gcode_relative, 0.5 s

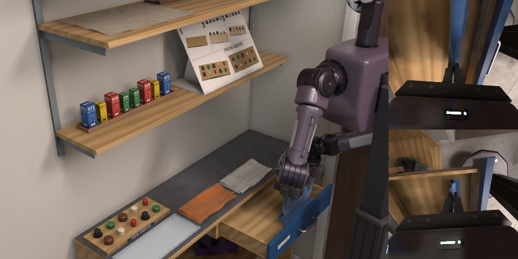R 268 -68 791, 4 1 -100, -98 -20 -5, 4. L 228 125 792, 5 1 -100, -98 -20 -5, 4. Base. Camera -798 1399 1966, 71 -54 -45, -62 -79 -1

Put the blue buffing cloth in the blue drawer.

T1 G91 G1 X25.9 Y5.6 Z-25.4 A0.7 B-4.6 C0.0 S6.3
T2 G91 G1 X26.0 Y5.5 Z-26.7 A1.1 B-4.9 C-0.1 S6.2
